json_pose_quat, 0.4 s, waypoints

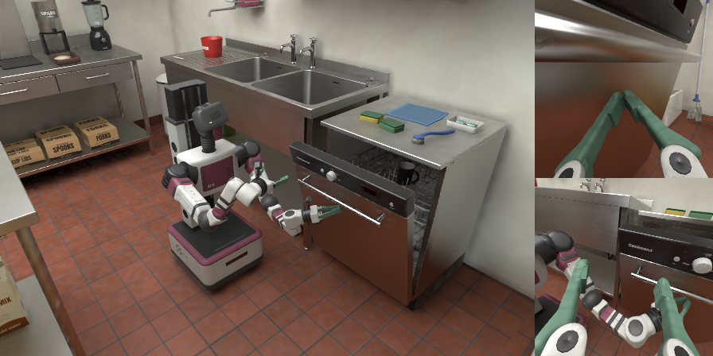R 451 59 753, -39 91 -10, 92 38 -13, 100. L 633 269 579, 65 72 25, 70 -69 17, 0. Camera 1453 -784 1507, -67 54 -51, 64 77 -2
{"right": {"position": [0.451, 0.059, 0.753], "rotation": [0.582, -0.450, -0.591, -0.330], "gripper": 0.100}, "left": {"position": [0.633, 0.269, 0.579], "rotation": [0.256, -0.534, -0.297, -0.749], "gripper": 0.000}}

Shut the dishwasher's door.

{"right": {"position": [0.451, 0.060, 0.754]}, "left": {"position": [0.635, 0.279, 0.585], "rotation": [0.259, -0.533, -0.299, -0.748]}}
